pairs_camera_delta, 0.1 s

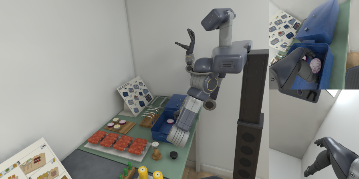R 345 -380 1145, -69 -72 7, 62 -64 -46, 96, tips 15 -12 123, 21 106 124, 4 106 125, -13 107 122, -28 104 102. L 359 249 1200, 13 94 33, 29 28 -92, 73, tips 15 -3 125, 24 -90 125, 6 -91 126, -10 -39 64, -22 -39 59. Base. Camera 694, -13 -94 -33

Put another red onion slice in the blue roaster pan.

R: position x=+0 y=+0 z=+0 thumb thumb_x=+0 thumb_y=+0 thumb_z=+0 index index_x=+0 index_y=+0 index_z=+0 ring ring_x=+0 ring_y=+0 ring_z=+0 | L: position x=+0 y=-1 z=+0 grip=-1 thumb thumb_x=+0 thumb_y=-1 thumb_z=+0 index index_x=+0 index_y=+0 index_z=+0 middle middle_x=+0 middle_y=+0 middle_z=+0 ring ring_x=+0 ring_y=-1 ring_z=+1 little little_x=+0 little_y=+0 little_z=+0 | base forward=+0 left=+0 turn_left=+0.0
